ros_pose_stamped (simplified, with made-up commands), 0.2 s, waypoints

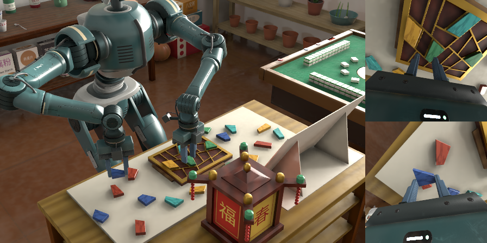R 356 -325 73, -1 -1 -100, 55 84 -1, 42. L 467 -102 65, 0 0 -100, 0 100 0, 32. Base. Camera 1298 -1035 991, -57 62 -53, 74 67 -1
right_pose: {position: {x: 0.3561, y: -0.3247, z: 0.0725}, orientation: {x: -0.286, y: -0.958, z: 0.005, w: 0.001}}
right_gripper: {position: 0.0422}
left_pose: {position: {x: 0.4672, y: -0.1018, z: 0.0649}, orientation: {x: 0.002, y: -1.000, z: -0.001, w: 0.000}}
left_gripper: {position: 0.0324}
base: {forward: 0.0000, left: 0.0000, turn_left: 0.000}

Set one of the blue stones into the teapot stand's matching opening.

right_pose: {position: {x: 0.3596, y: -0.2622, z: 0.0724}, orientation: {x: -0.425, y: -0.905, z: 0.000, w: 0.002}}
right_gripper: {position: 0.0380}
left_pose: {position: {x: 0.4975, y: -0.0728, z: 0.0649}, orientation: {x: 0.060, y: -0.998, z: -0.001, w: 0.000}}
base: {forward: -0.0001, left: -0.0003, turn_left: 0.000}
